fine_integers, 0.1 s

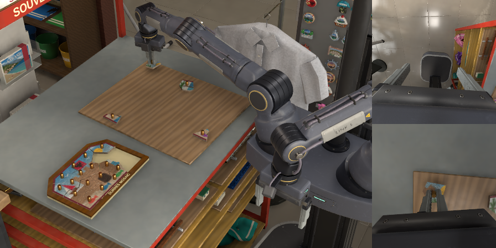R -93 -828 48, -10 -3 -99, -23 97 -1, 10. L 440 65 236, 0 0 -100, 0 -100 0, 110. Base. Camera 1308 476 1281, -60 -49 -63, -62 78 -1
-9334,-82825,4841,3551,-30163,269,1046,44026,6530,23612,-31399,2,25,11000,0,0,0

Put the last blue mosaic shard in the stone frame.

-7432,-81935,7745,4865,-29984,321,48,44010,6539,23615,-31412,1,15,11000,-3,2,2
